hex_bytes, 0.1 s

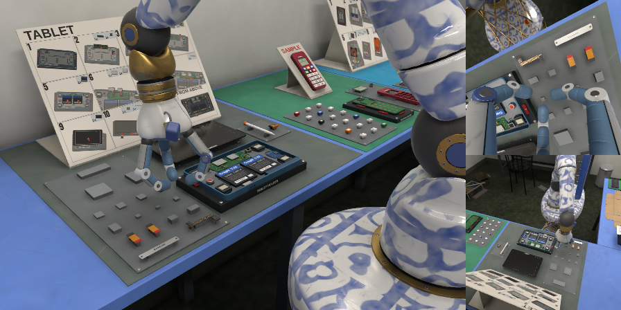R -100 367 624, 13 98 -12, -97 15 19, 28, tips 0 -27 133, 17 10 133, -17 10 133. Base. Camera 419, 0 45 89, 100 1 0

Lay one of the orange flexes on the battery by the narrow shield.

90D81C8178717BB9A8DA18008227FD800800800800800800800800800
